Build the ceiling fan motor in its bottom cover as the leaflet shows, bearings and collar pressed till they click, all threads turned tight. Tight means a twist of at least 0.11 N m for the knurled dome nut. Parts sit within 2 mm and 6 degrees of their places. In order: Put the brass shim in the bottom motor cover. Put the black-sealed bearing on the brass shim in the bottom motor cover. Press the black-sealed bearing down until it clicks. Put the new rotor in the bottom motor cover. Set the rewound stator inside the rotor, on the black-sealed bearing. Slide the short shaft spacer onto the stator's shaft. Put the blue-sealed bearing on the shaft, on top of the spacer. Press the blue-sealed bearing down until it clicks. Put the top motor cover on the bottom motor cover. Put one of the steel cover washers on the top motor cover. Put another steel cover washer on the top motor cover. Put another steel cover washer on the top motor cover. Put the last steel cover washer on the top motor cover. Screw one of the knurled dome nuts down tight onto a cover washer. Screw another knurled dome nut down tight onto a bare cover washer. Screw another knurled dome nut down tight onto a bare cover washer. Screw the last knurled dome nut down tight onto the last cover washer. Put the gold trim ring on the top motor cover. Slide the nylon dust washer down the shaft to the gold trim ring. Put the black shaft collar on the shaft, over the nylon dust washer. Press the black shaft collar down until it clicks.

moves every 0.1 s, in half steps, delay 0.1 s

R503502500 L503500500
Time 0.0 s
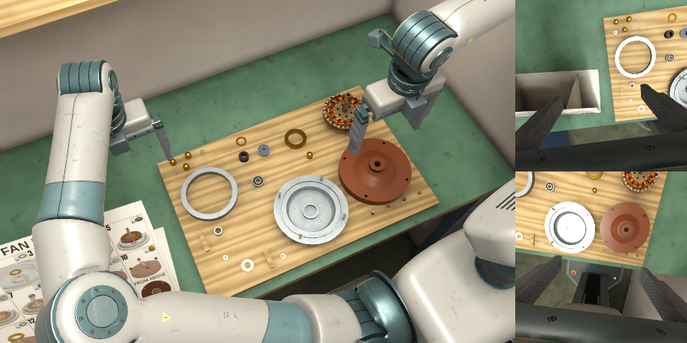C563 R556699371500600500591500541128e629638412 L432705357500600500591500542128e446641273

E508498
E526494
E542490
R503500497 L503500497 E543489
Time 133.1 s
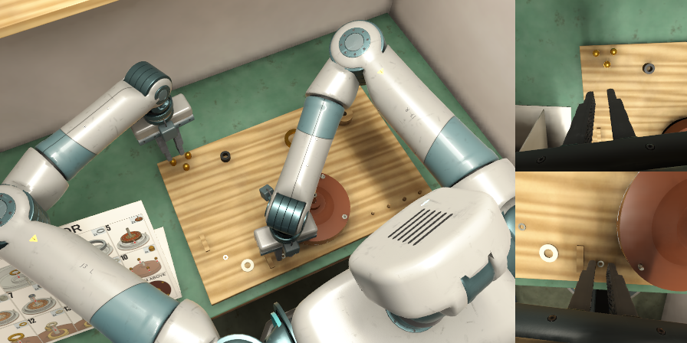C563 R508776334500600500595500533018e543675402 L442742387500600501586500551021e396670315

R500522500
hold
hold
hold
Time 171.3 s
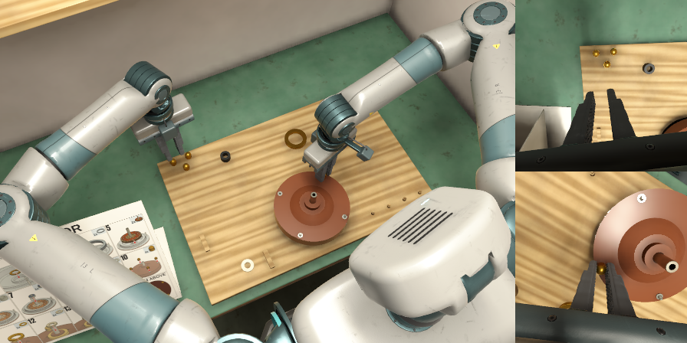C563 R533766383500600500420500440015e608675416 L442742387500600500586500551021e396670315

R502502497500654500500e503516500
R502502497500654500500
R502502497500654500500
R502502497500646500500e506520499
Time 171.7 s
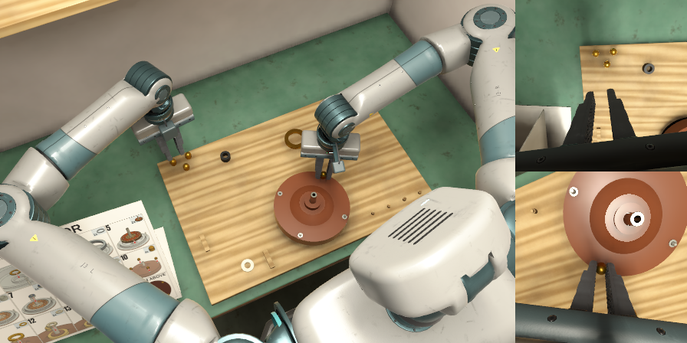C563 R534766383500600500402500519015e609679416 L442742387500600500586500551021e396670315

R502502497500608500500
hold
R501502496500526500500
hold
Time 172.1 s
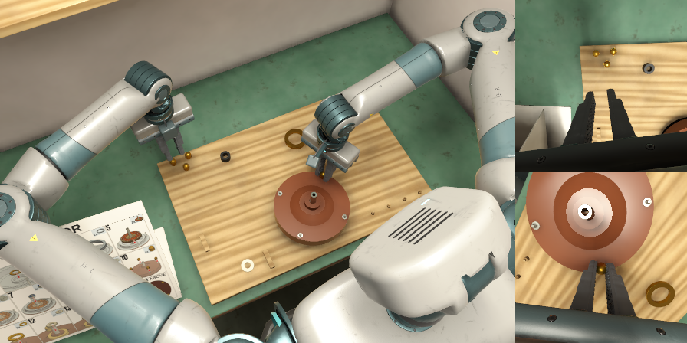C563 R534766383500600500427500568015e609681416 L442742387500600500586500551021e396670315

hold
hold
R500502497500454500510
R500502497500406500500e494488501
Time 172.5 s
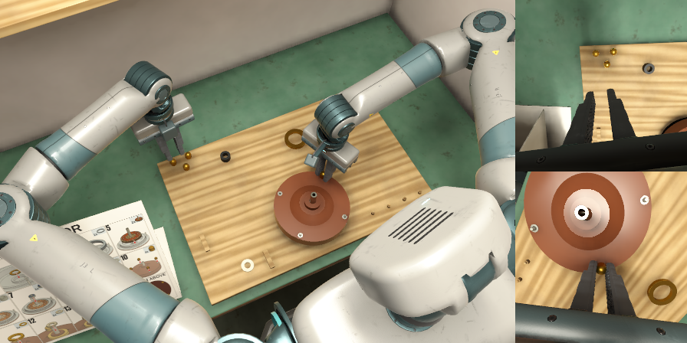C563 R534766383500600500428500569018e609681416 L442742387500600500586500551021e396670315

R501502498500368500500
R501500498500352500500e496476502
R501502498500348500500
R501500498500346500500e494476501
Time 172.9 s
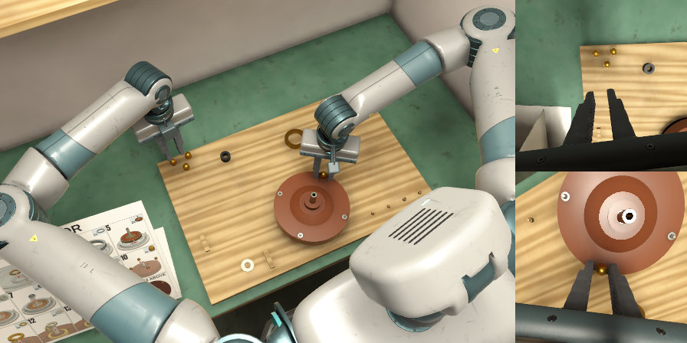C563 R534766383500600500400500509025e609679416 L442742387500600500586500551021e396670315

R501500498500346500500
R501500498500346500500e494474501
R501502498500346500500
R501502498500346500500
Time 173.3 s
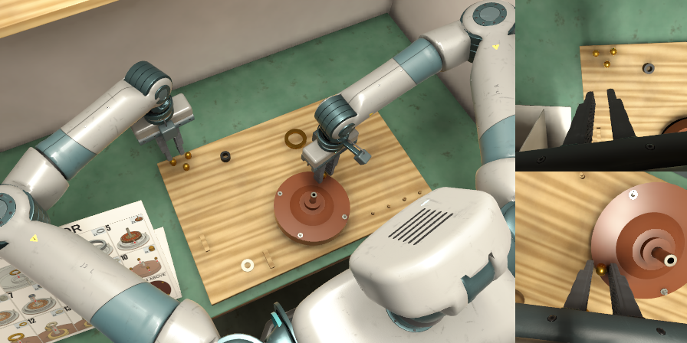C563 R534766383500600500426500432025e608676416 L442742387500600500586500551021e396670315

R500500500500346500500e497480500
R501500498500346500500
R501500498500346500500e491478498
R501500498500346500500
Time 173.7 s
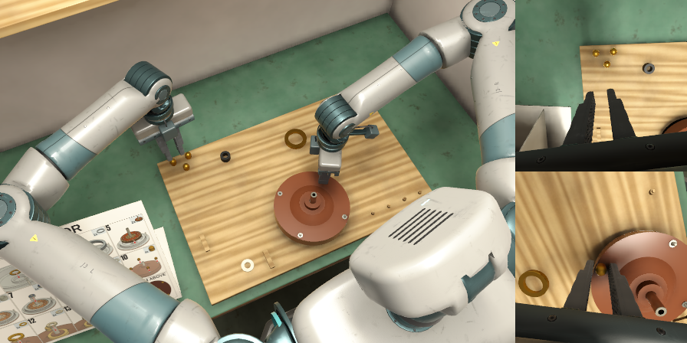C563 R534766383500600500490500400025e607673416 L442742387500600500586500551021e396670315

R501502498498346499500e488478499
R501502498498346499500
R501500498500346500500e491478498
R501500498500346500500
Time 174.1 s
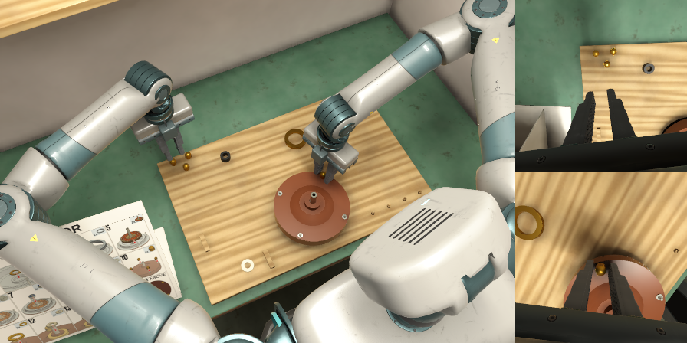C563 R534766383500600500575500434025e606669416 L442742387500600500586500551021e396670315

R501500498500346500500e491478498
R501502498500346500500
R500502497500346500500e488478499
R501502498500346500500
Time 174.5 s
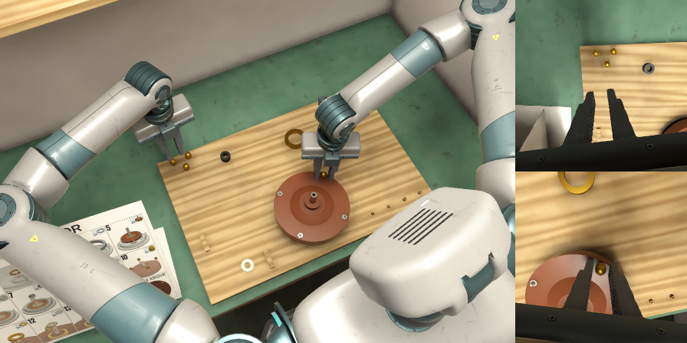C563 R534766383500600500599500511025e605666416 L442742387500600500586500551021e396670315

R501500498500346500500
R501500498500362500500e490482497
R501500498500438500500
R501502498500528500475
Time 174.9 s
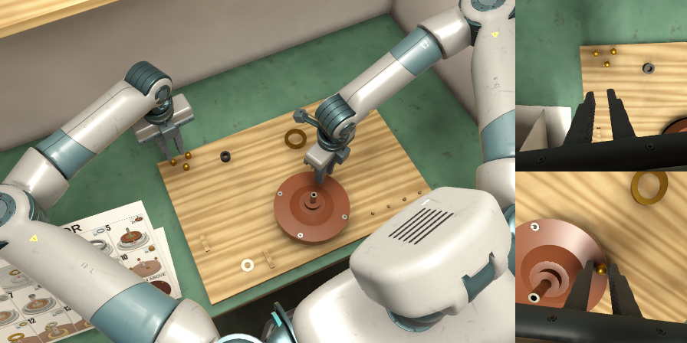C563 R534766383500600500562500579025e603664415 L442742387500600500586500551021e396670315

R501502498500602500500e504512501
R501502498500638500500
R501502498500650500500
R501502498500652500500e504522501
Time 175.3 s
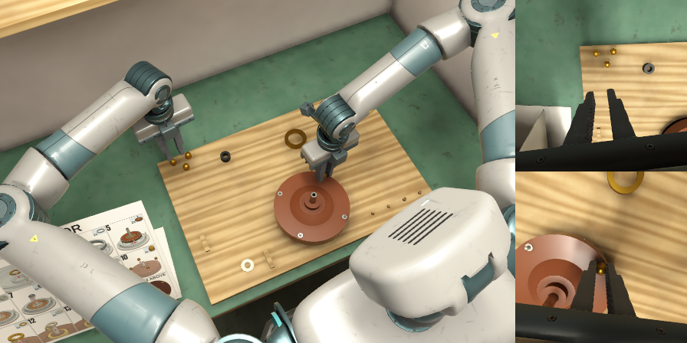C563 R534766383500600500591500542015e604664416 L442742387500600500586500551021e396670315

R501502498500654500500
R501502498500654500500e504520501
R501502498500654500500
R501502498500654500500e504518501
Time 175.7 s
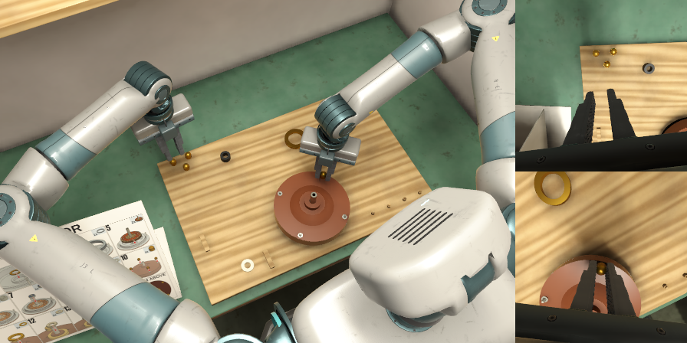C563 R533766383500600500592500461015e605668416 L442742387500600500586500551021e396670315

R501502498500654500500
R503502500500654500500e503516500
R503502500500654500500
R503502500500654500500
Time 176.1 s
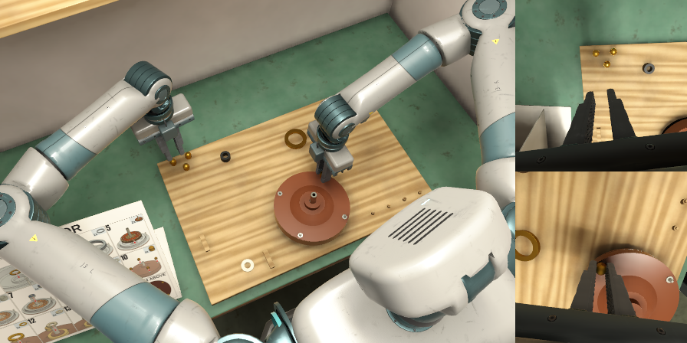C563 R533766383500600500543500410015e606671416 L442742387500600500586500551021e396670315

R502502497500654500500e507524500
R502502497500654500500
R502502497500654500500e509518502
R502502497500656500500
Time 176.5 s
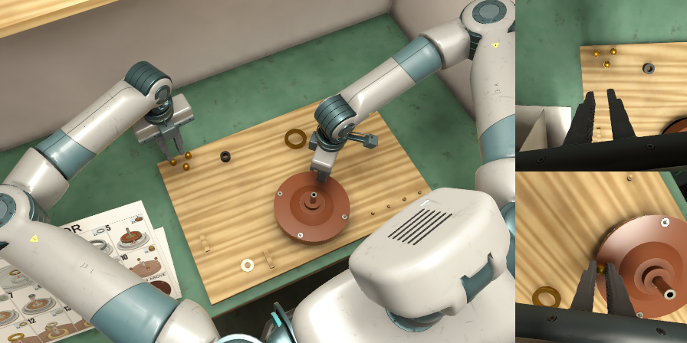C563 R533766383500600500452500412015e607674416 L442742387500600500586500551021e396671315

R502502497500656500500e509520502
R502502497500654500500 L502502497
R502502497500654500500e506522499
R502502497500654500500
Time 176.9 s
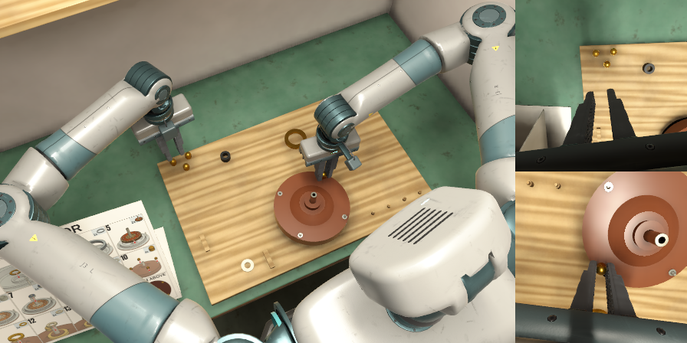C563 R533766383500600500403500477015e608677416 L442742387500600500586500551021e396670315

R502502497500654500500e506520499
R502502497500646500500
R502502497500608500500
hold
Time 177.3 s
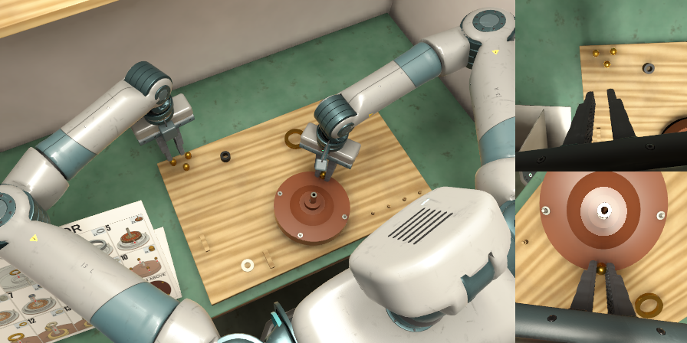C563 R534766383500600500412500548015e609681416 L442742387500600500586500551021e396670315

R500502497502526501500
hold
hold
hold
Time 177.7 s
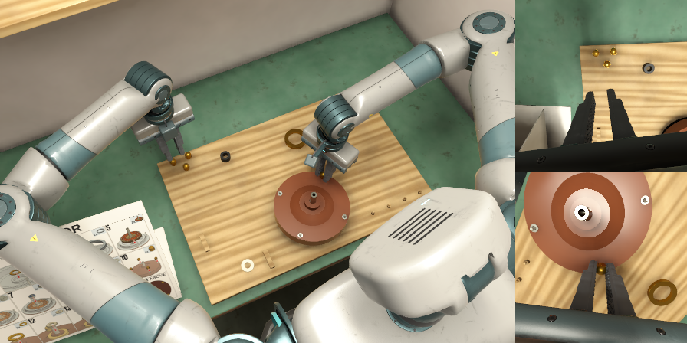C563 R534766383500600500428500570015e609682416 L442742387500600500586500551021e396670315

R501502498500454500510e502492501
R501502498500408500500
R502502497500368500500e494480501
R501500498500352500500
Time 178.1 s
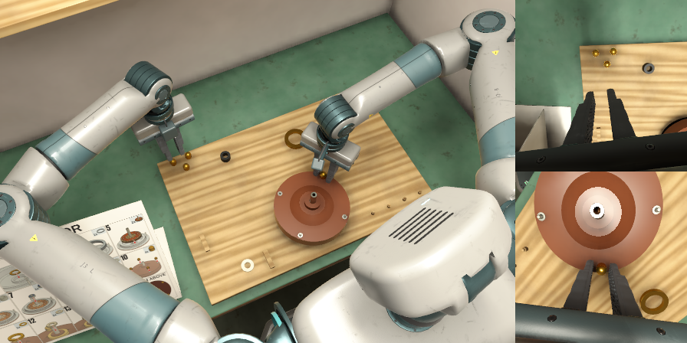C563 R534766383500600500412500548025e609681416 L442742387500600500586500551021e396670315

R501500498500348500500e496474502
R498500499499346502500
R500500497500346500500e496474502
R501500498500346500500
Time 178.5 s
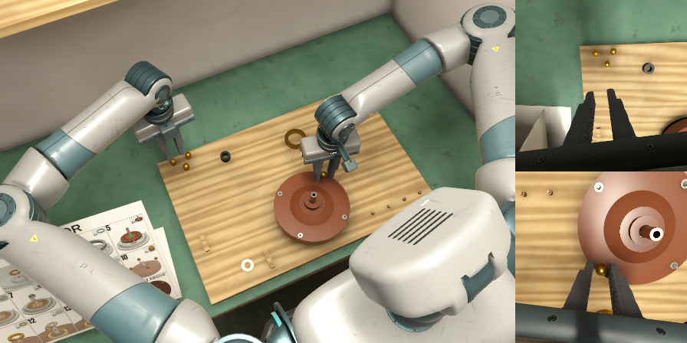C563 R534766383500600500402500478025e608678416 L442742387500600501586500551021e396670315

R501500498500346500500e494476501
R501502498500346500500
R501500498500346500500e493476500
R501500498500362500500
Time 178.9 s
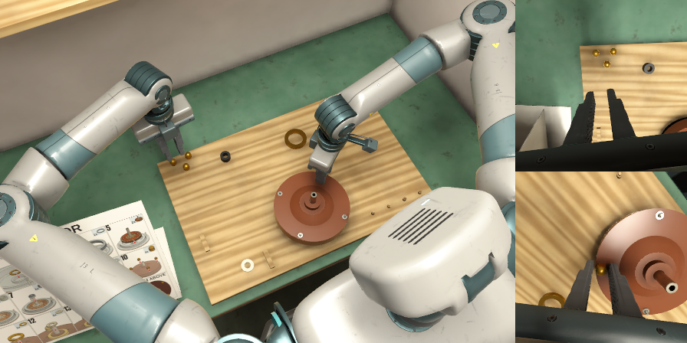C563 R534766383500600500460500408025e607674416 L442742387500600500586500551021e396670315

R501500498500438500500
R501500498500528500474e500500500
R501502498500602500500
R501502498500638500500
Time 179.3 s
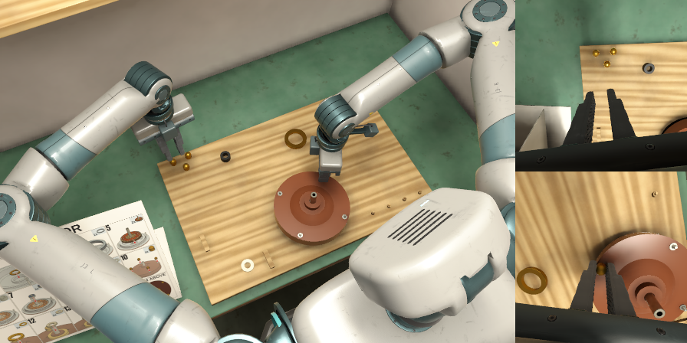C563 R534766383500600500488500401015e607673416 L442742387500600500586500551021e396670315

R501502498500650500500e507524500
R501502498500650500500
R501502498500630500500e507518500
R501502498500608500500
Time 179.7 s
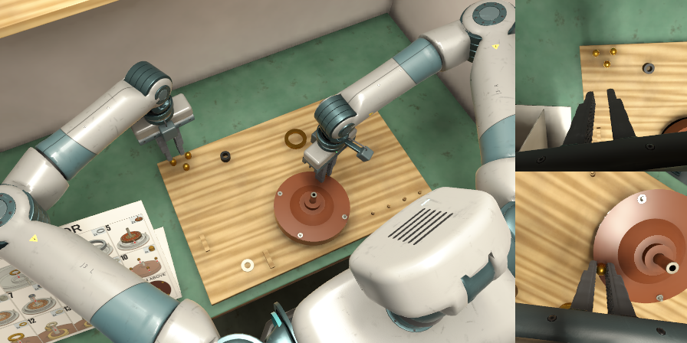C563 R534766383500600500421500439015e608676416 L442742387500600500586500551021e396670315

R501502498500590500500
R501502498500580500500e503512500
R501502498500494500500
hold
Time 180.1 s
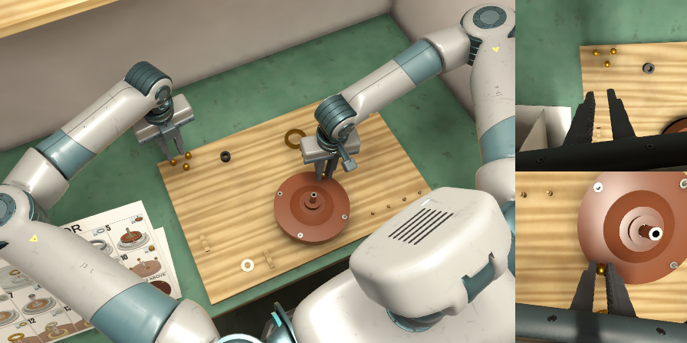C563 R534766383500600500401500483016e608678416 L442742386500600500586500551021e396670315

hold
hold
hold
R501500498500498500511
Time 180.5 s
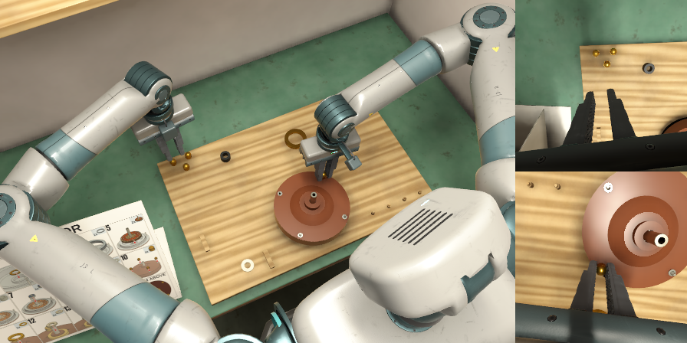C563 R534766383500600500406500467015e608678416 L442742387500600500586500551021e396670315

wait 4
R501502498
hold
hold
R502478501502496501500 L494520508500500500506
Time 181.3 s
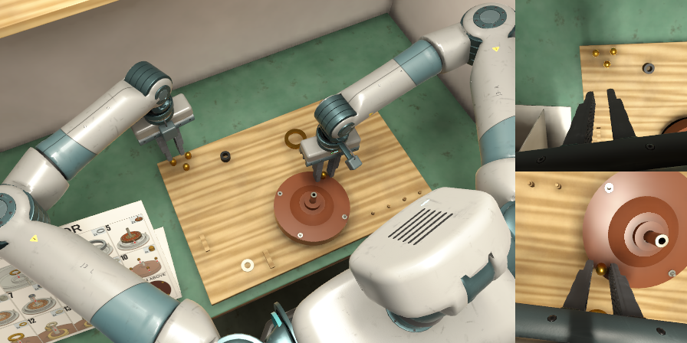C563 R534766383500600500406500467026e608678416 L442742387500600500586500551021e396670315

R502456507502490501500 L486544522
R506446522502480501500 L474576538
R514452538500472500500e532458494 L467598550
R518462556500462500500 L464612555
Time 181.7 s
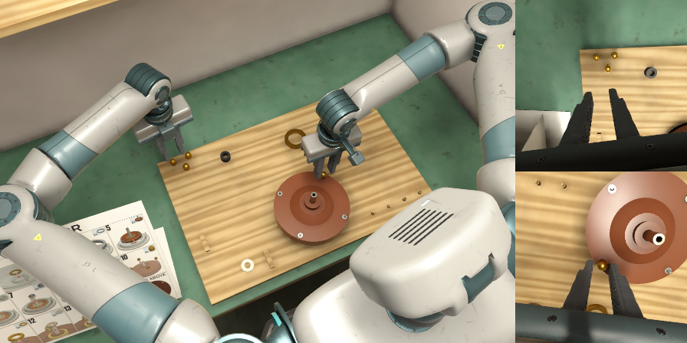C563 R534761384500600500407500463026e610675416 L440747389500600500586500551027e397673317

R521468568500456500500 L464612555
R525472581500452500500 L470598543e521548528
R527474588500450500500 L480576530
R529476594500450500500 L490548517
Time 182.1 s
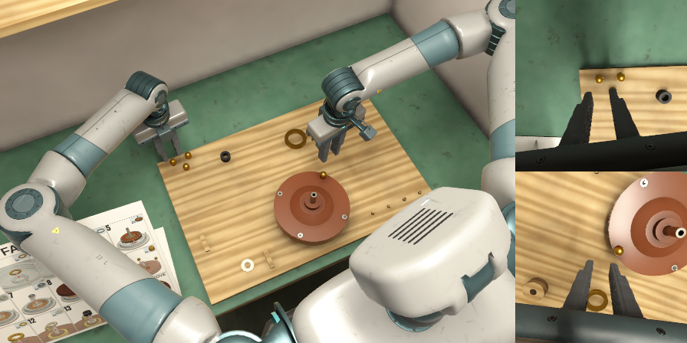C563 R537755394500600500418500443026e617670414 L435764398500600500586500551027e400683322

R531476596500450500500
R531478598500448500500
R531478598501448498500e532488491 L498502499
R530478600503448500500e523488492
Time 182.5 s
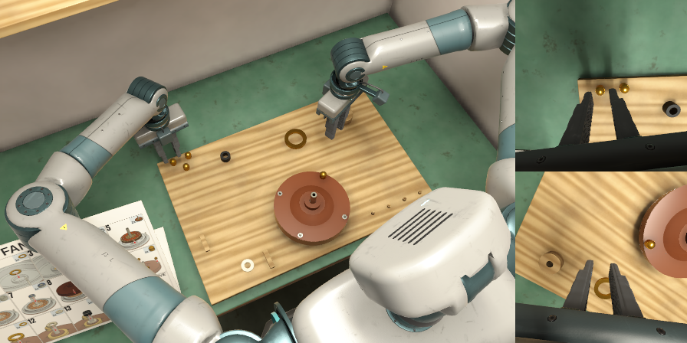C563 R541751409500600499436499423026e625668413 L434770400500600500586500550027e402685323

R529476599503450500500
R530476597502450501500
R530476597500448500500
R530478597500448500500
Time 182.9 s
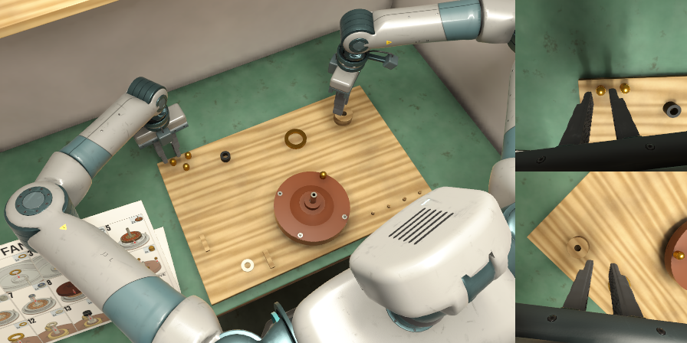C563 R546748425500600500460500409026e629667411 L433770400500600500586500551027e402685323

R530478597501448498500
R528478596503450500500
R528478593503450500500
R527482585502450501500
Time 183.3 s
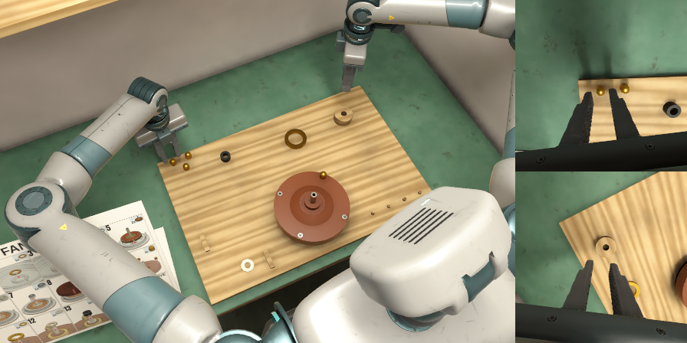C563 R550744439500600499483499401026e629667411 L433770400500600500586500551027e402685323

R522488574502450501500
R520496560501460498500
R515504546501470498500
R510506530
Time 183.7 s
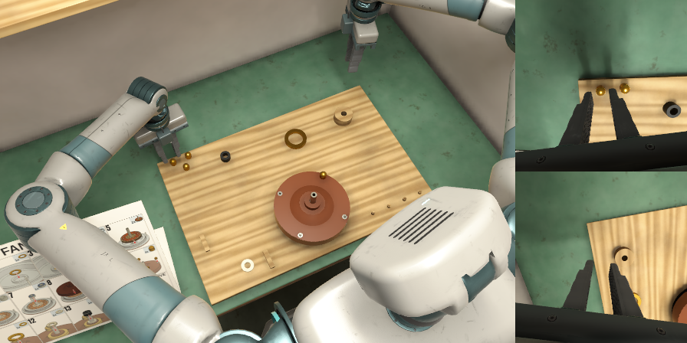C563 R554742452499600500510500401026e628667412 L433770400500600500586500551027e402685323

hold
hold
hold
hold
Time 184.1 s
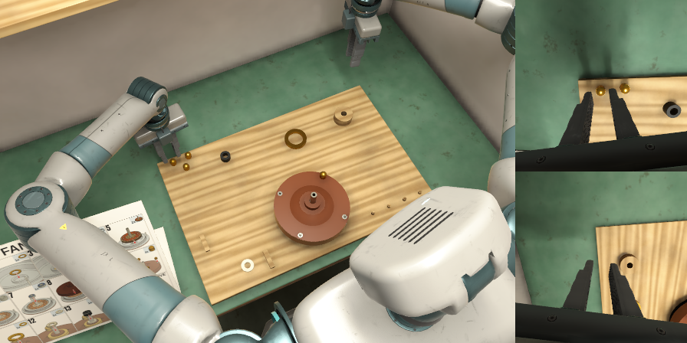C563 R555742457500600500520500402026e627668412 L433770400500600500586500551027e402685323

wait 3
R500500497 L500502497
hold
hold
L498520499
L498536499
L500548497
L501548498
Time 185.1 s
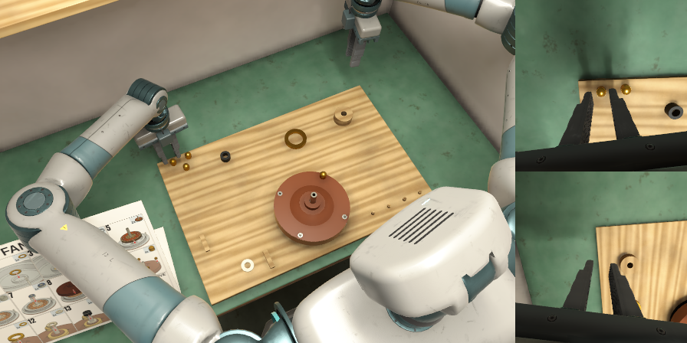C563 R555742457500600500520500402026e627668412 L433772400500600500586500551027e402686323

L501534498
hold
hold
hold
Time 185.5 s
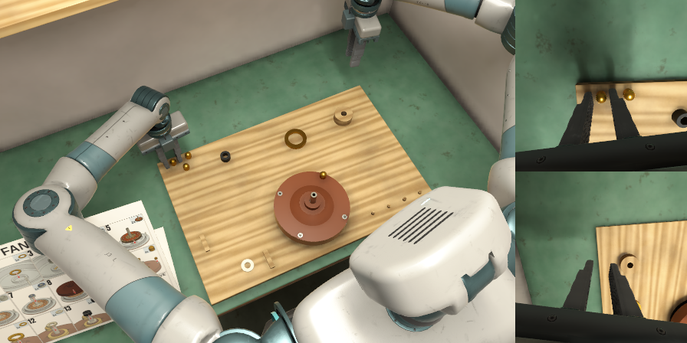C563 R555742457500600500520500402026e627668412 L433778400500600500586500551027e402690324

hold
L501502498500500500473
hold
hold
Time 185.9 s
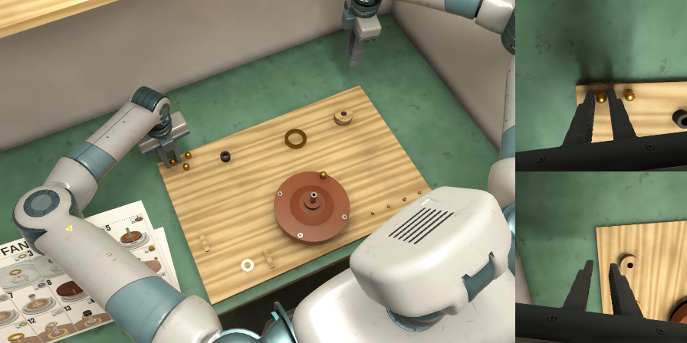C563 R555742457500600500520500402026e627668412 L433779400500600500586500551016e402690324

hold
L500498497
L500478497
L505456494500498500500
L531440478500494500500
L562438457500488500500
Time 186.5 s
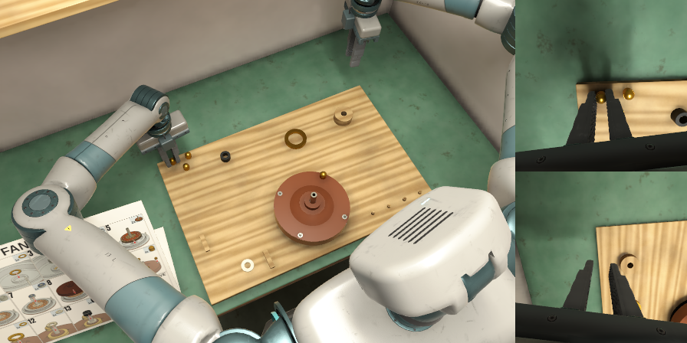C563 R555742457500600500520500402026e627668412 L433777400500600500586500551016e402689323

L591448438500484500500e490468490
L608460426500482500500
L614470421498482499500
L619476417498484499500
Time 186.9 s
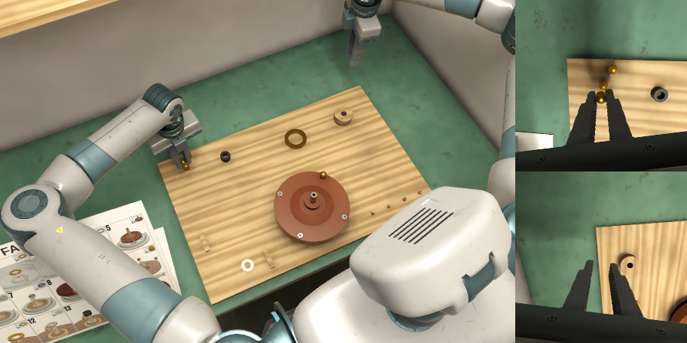C563 R555742457500600500520500402026e627668412 L445767393499600501582500557016e400684322

L619478417498484499500
L619478417498484499500e518488526
Re497496500 L619476417498484499500
L619476417498482499500
